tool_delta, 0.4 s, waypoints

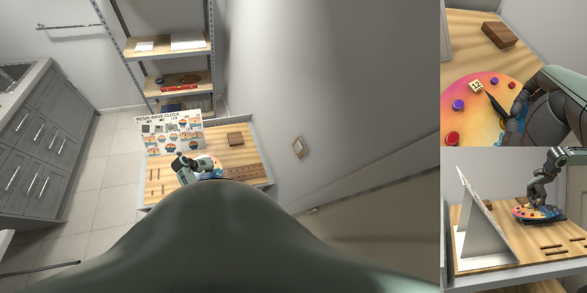R -93 896 387, 0 100 0, 89 0 45, 1, tips 22 40 129, 25 66 132, 8 54 76, -14 52 67. Base. Camera 971, 0 85 53, 100 0 0

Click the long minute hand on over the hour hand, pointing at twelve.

R500500496500500500504t500496500i500506499m500499505r500499504 B500500499
